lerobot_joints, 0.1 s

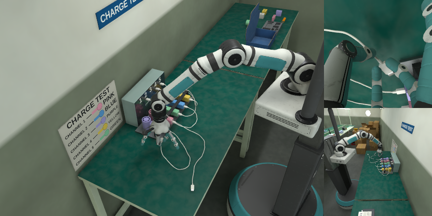R joints -46 64 65 7 49 103, 514 511 69, -4 8 -100, 49 -87 -9, 24, tips 0 -18 144, 93 -30 143, 14 15 145, -14 16 146, -93 -30 143. Torso joints 759. Base. Camera -248 1257 1218, 53 -54 -65, -75 -65 -7
{"j1.pos": -46.5, "j2.pos": 63.9, "j3.pos": 65.2, "j4.pos": 6.7, "j5.pos": 49.2, "j6.pos": 103.0, "grip.pos": 15, "thumb_x.pos": 0.0, "thumb_y.pos": -18.5, "thumb_z.pos": 144.2, "index_x.pos": 93.0, "index_y.pos": -30.4, "index_z.pos": 142.9, "middle_x.pos": 14.1, "middle_y.pos": 14.9, "middle_z.pos": 145.4, "ring_x.pos": -14.4, "ring_y.pos": 15.8, "ring_z.pos": 145.8, "little_x.pos": -93.5, "little_y.pos": -30.1, "little_z.pos": 143.2, "t1.pos": 758.7, "forward.pos": 0.0, "left.pos": 0.0, "turn_left.pos": 0.0}

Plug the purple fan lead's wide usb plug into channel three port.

{"j1.pos": -43.8, "j2.pos": 63.5, "j3.pos": 62.3, "j4.pos": 5.9, "j5.pos": 53.7, "j6.pos": 87.5, "grip.pos": 6, "thumb_x.pos": 0.0, "thumb_y.pos": -18.5, "thumb_z.pos": 144.0, "index_x.pos": 93.3, "index_y.pos": -30.1, "index_z.pos": 143.5, "middle_x.pos": 10.4, "middle_y.pos": 14.0, "middle_z.pos": 144.3, "ring_x.pos": -10.7, "ring_y.pos": 14.7, "ring_z.pos": 144.4, "little_x.pos": -93.8, "little_y.pos": -30.2, "little_z.pos": 143.0, "t1.pos": 758.6, "forward.pos": 0.0, "left.pos": 0.0, "turn_left.pos": 0.0}
